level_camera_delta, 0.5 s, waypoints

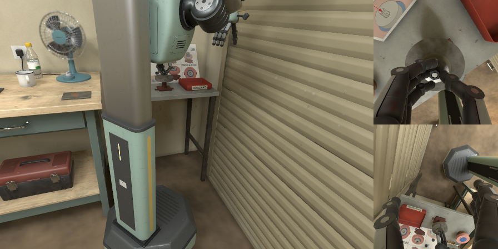R 204 110 1103, -1 100 -1, -69 -1 -73, 126, tips 0 -75 145, 23 74 147, 0 74 147, -23 74 147. L -129 355 1420, 0 100 1, 90 1 -43, 14, tips 0 15 144, 23 -6 143, 0 -17 147, -23 -7 143. Base. Camera 1326, 3 46 89, 100 -6 0

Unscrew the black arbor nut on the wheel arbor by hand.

R499500501500501500500r500500500 L498500501501366500486t500493497i500497501m500511496r500497501 B500500500
